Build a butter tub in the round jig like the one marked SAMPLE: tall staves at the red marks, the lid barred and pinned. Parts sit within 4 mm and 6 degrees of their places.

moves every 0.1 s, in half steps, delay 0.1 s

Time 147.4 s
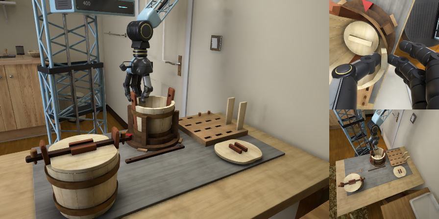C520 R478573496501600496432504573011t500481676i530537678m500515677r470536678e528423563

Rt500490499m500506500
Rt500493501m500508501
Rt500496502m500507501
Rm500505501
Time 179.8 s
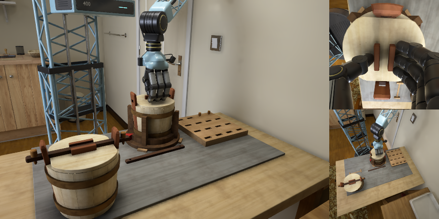C520 R493565480501600500549500413041t500468675i530532678m500532678r470531678e528435572

Rt500490501m500508500r500509500
Rt500491501m500506500
Ri500502500r500504500
Rt500496501i500501500
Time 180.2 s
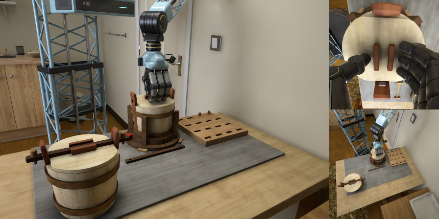C520 R493565480501600500549499413057t500460675i530537678m500540678r470540677e528435572

R500490500t500505500i500498500m500497500r500498500
R500476500t500513498i500494499m500493499r500493499
R500464500t500521496i500490499m500489499r500489499
R498464501t500498501i500502501m500499501r500499501e497474505
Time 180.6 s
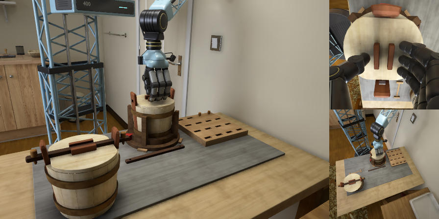C520 R493563480501600500549499413054t500461675i530536678m500539677r470540677e528433572

R498476501i500505501r500502501e498486507
hold
hold
hold
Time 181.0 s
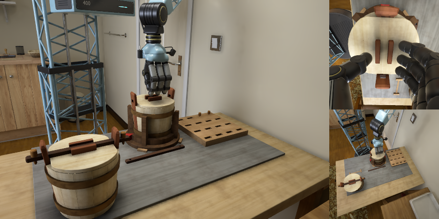C520 R492558480501600500549499413052t500462676i530537678m500537678r470537678e528430573

Ri500501500m500501500
Rt500493502i500512502m500507501r500511502
Rt500477505i500529503m500523504r500534503
Rt500461503i500563493m500538502r500564493
Rt500457499i500567484m500539499r500574478
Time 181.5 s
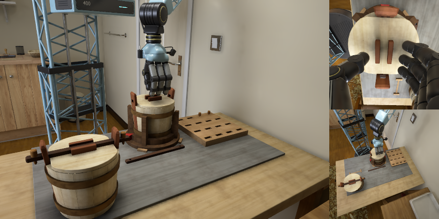C520 R493558480501600500549499413068t500454678i530549680m500545680r470549680e528430573

Rt500465496i500551481m500533496r500551479
Rt500480495i500526485
Rt500490497i500515489m500509498r500510492
Rt500496498r500506495
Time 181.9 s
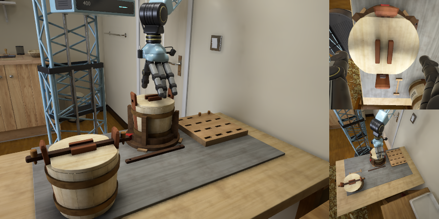C520 R493558480501600500549499413152t500411678i530615664m500588679r470619662e528430573

Rt500499499i500506495m500499500
R500488500t500504500m500495500
R500472500t500508500m500492500
R500442500t500510499m500490499e493456510
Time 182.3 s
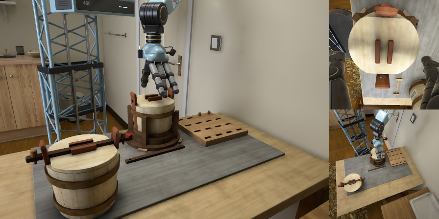C520 R493557480501600500549499413152t500409677i530624658m500588679r470624657e528429573

R499416498t500510499m500490499e488438518
R498392499t500508499m500490499e483420519
R499380498t500507500m500490500e477412523
R499380496t500506500m500489500e474416520
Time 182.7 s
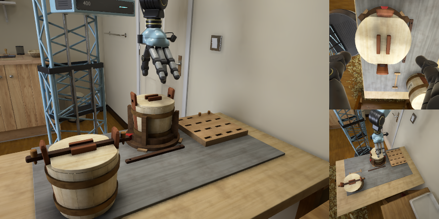C520 R493541480501600500549499413131t500421676i530623659m500575678r470624657e525417576

R498390494t500507499m500489500e473424516
R494422479t500507499m500488500e485452492
R491460461t500508499m500489500e499478467
R487510439t500508500m500488500e517516435
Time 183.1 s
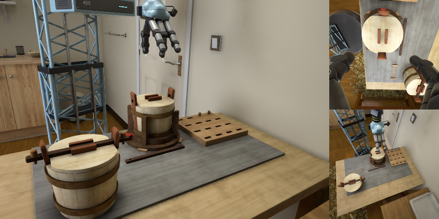C520 R492519479502600499549499413110t500429676i530623659m500562678r470624657e521401579

R485548425t500508500m500488500e527544411
R481576416501498502500t500509500m500488496e531566396
R480586412t500509500m500488491e528576391
R479590410t500510500m500489486e519576389
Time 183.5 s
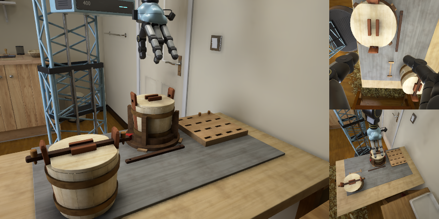C520 R489527465500600500550500413088t500437676i530623659m500548677r470624657e525409562

R479590410t500510500m500490486e512578395
R478594415t500510500m500490491e505580399
R481596418t500510495m500490496e501580408
R486606433t500511490m500491499e496584420
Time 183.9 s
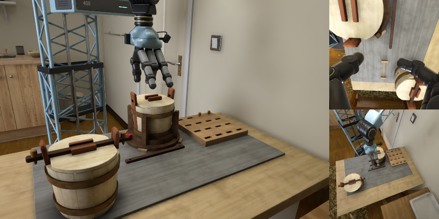C520 R485546446500600501550501413063t500448676i530623659m500533661r470624657e528425540

R488616449t500511485e495588437
R492626471t500511486
R497626488t500510491e492588473
R499626498t500508496e492588486
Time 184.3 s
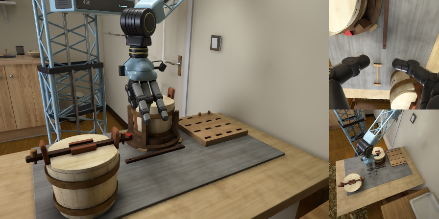C520 R482569435500600501550501413040t500462662i530623659m500525660r470624657e526443525

R501628502t500506499e489590489
R502618499t500505500e486578485
R500606500i500503497e484572488
R500576500e488552493
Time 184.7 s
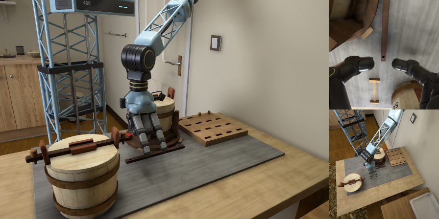C520 R482595435500600501550501413031t500470658i530623659m500525660r470624657e524461520

R501548502t500502500e491534498
R500522500t500501500e496518501
Re501502502
hold
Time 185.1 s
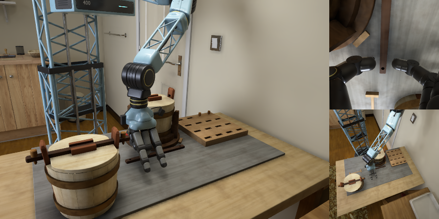C520 R482607435500600500550500413029t500473658i530622659m500525660r470625657e522469519

hold
R498508501
R498518501
R498528499
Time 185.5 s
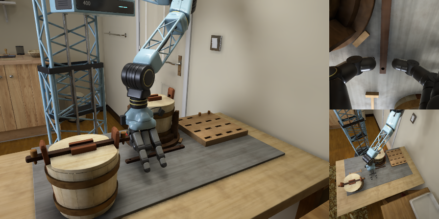C520 R482607435500600500550500413029t500473658i530622659m500525660r470625657e522469519

R498532499
R500528500e493524498
R500520500
R498510501
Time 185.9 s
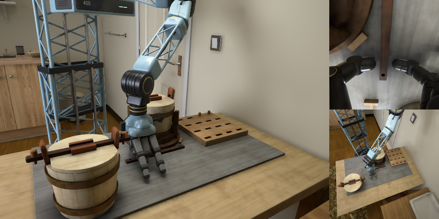C520 R482613435500600500550500413029t500473658i530622659m500525660r470625657e520473517

hold
hold
Rt500503500i500502498m500497500
Rt500504501m500495501
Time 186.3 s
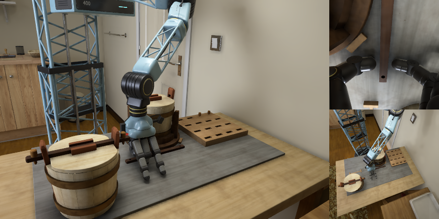C520 R482614435500600500550500413028t500473657i530622659m500524660r470625657e520474518

R500504500
Rt500504501m500496501
Rm500495500
Rt500503500m500495500
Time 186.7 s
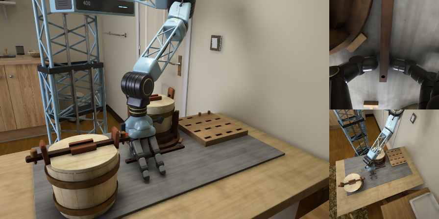C520 R482614435500600500550500413019t500477658i530621660m500519660r470625657e520474518

Rt500503500m500495500
Rt500504500m500495500
Rt500499500m500499500
Rt500504497i500501499m500491495r500497503
Rt500510494i500498502m500482489r500493506
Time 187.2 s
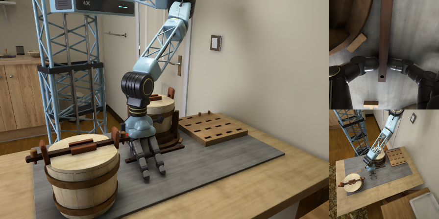C520 R482614435500600500550500413013t500479657i530621660m500515660r470625657e520474518

Rt500515492i500494505m500477485
R500496500i500491507r500492506
R498486501t500515493i500490508m500477486r500492506
R500474500i500491507r500492506
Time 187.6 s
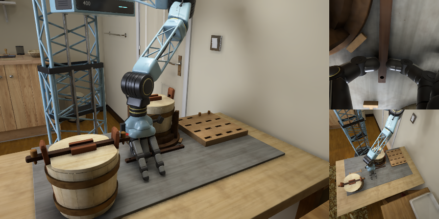C520 R482614435501600500550499413010t500480656i530617664m500513659r470618663e520474518

R500464500i500494504r500492505
R500448500i500496502m500476485r500492505e511466509
R498428501r500492505e514454513
R492404500i500501499r500492505e516436514
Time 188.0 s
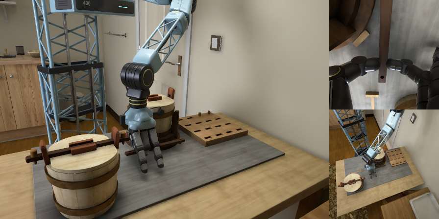C520 R482605435501600500550499413009t500481657i530605672m500513659r470608669e522468519

R485382500r500492505e516424512
R473374501r500493504e512418507
R459374503e509416504
R440382507e502428493
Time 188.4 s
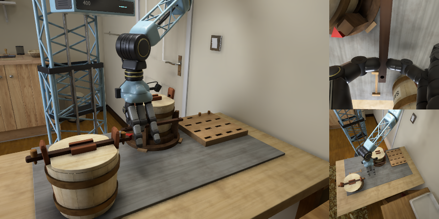C520 R478581435501600499550499413009t500481657i530603674m500513659r470599675e525454522

R421394508e497438482
R403412510e493452467
R387432511504502501500e487468454
R375454512e481492439
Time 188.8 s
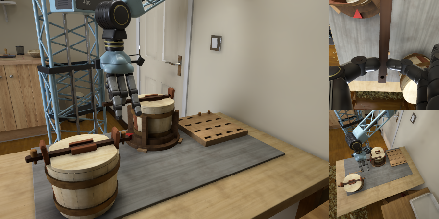C520 R461560437501600499550499413009t500481657i530603674m500513659r470598675e525440519

R367474514e476508428
R373492513e469518419
R383514514502500499500e465534418
R411538510e469544432
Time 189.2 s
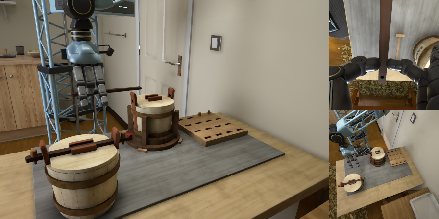C520 R435555440502600501549500413009t500481657i530603674m500513659r470598675e520440505

R446562507e477554456
R476568503e486556479
R494554500
R500532500
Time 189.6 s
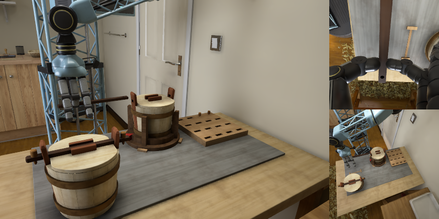C520 R425567441502600501549500413009t500481657i530603674m500513659r470598676e515450495

hold
hold
hold
R499500498
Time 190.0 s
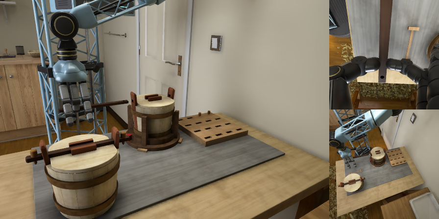C520 R425570441502600501549500413009t500481657i530603674m500513659r470598676e515453495

hold
R499500498
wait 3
R505498505
R513498509498500501500
R520498511
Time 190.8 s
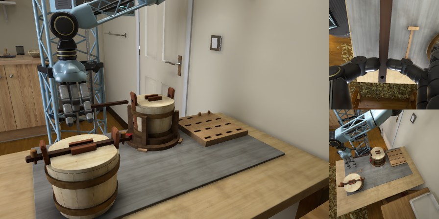C520 R425570441502600501549500413009t500481657i530603674m500513659r470598676e515453495

R523498514
R520500513e513496525
R518500512e510498522
R510500507
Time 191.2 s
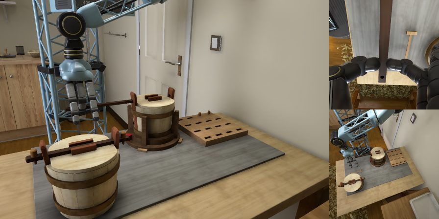C520 R430570444501600500549499413009t500481657i530603674m500513659r470598676e518451500

hold
hold
hold
hold
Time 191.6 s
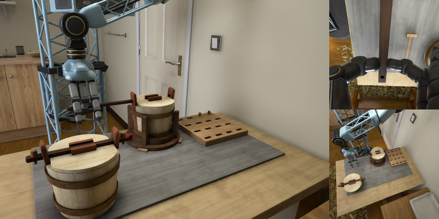C520 R431570445501600500549500413009t500481657i530603674m500513659r470598676e518451502

hold
R500500500
hold
Rt500514493m500476484r500499500
hold
R500498500
Rr500498501
R507500502
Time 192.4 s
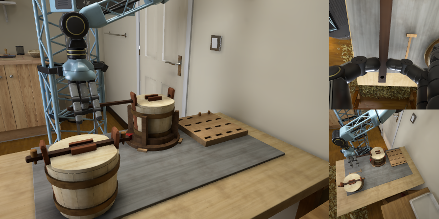C520 R431569445501600500549500413009t500481657i530603674m500513659r470596676e518451502

R515500508
R530498517
R545496527501502502500e523484554
R552498529
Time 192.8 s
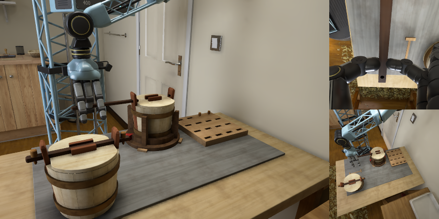C520 R436569447501600500549500413009t500481657i530603674m500513659r470595677e520449505

R547500526
R541500522
R542500524
R550500530e519484559
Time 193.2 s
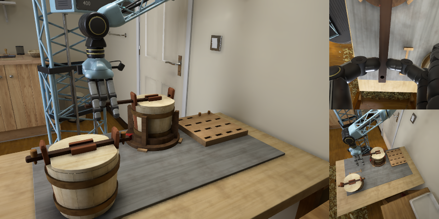C520 R446569453500600500549500413009t500481657i530602674m500513659r470595677e524445515

R560500535
R565500538
R567500537
R559500533e512478565
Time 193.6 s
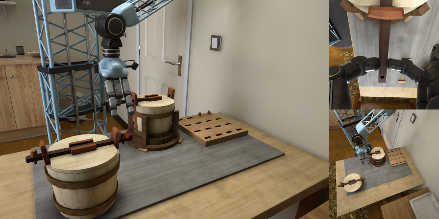C520 R458569460500600500549500413009t500481657i530602674m500513659r470595677e527441528

R549500528
R535500521
R524500512
R514500506
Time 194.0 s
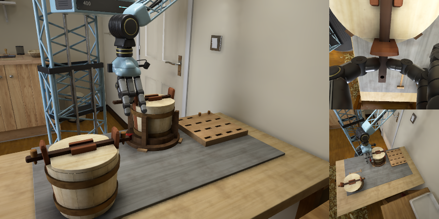C520 R467569465500600500549500413009t500481657i530602674m500513659r470595677e529437539

hold
hold
hold
hold
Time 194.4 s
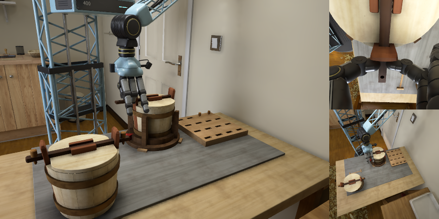C520 R469569466500600500549500413009t500481657i530602674m500513659r470595677e529436540

R500500500
Rt500507497i500503498m500487493
Rt500499500i500501500m500499500
Rm500501500
hold
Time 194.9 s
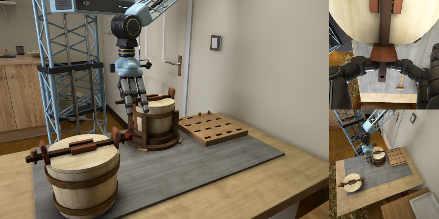C520 R469569466500600501549500413011t500480657i530602674m500514660r470595677e529436540

Rt500500499
Rt500499499m500501499r500502499
Rt500495500i500505497m500506500r500507496
Rt500492501i500513491m500510500r500517491
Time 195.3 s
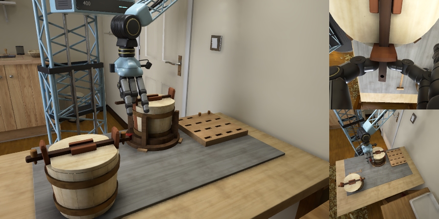C520 R469569466500600501549500413014t500479657i530603673m500516660r470595676e529436540

Rt500494501i500515489m500508500r500517490
Rt500498501i500510493m500504500r500516490
Rr500512491
Ri500505496r500511491
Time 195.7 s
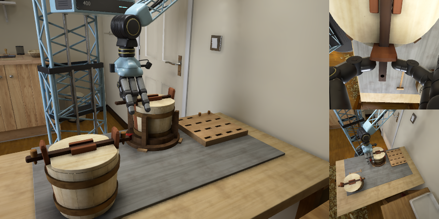C520 R469569466500600501549500413028t500473658i530615665m500524660r470614665e529436540

R495500497t500501500i500506494r500508493
R488502493i500507493
R475504486
R465504479501500502500
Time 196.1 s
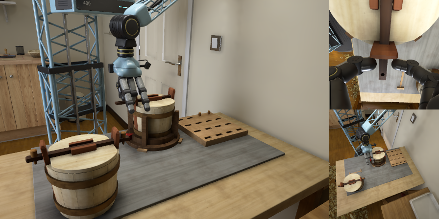C520 R467570465500600501549500413027t500474658i530621659m500524660r470624658e529436539

R462504477i500502499r500501499e497524468
R470504483
R481502491
R491502496
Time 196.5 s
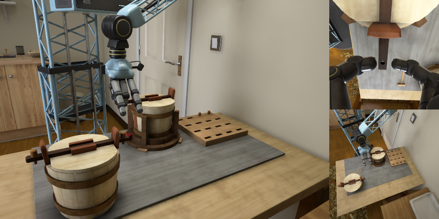C520 R461570461499600501549501413027t500474658i530625657m500524660r470624657e528440533

hold
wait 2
Rt500503500m500497500
Rt500505500m500495500
hold
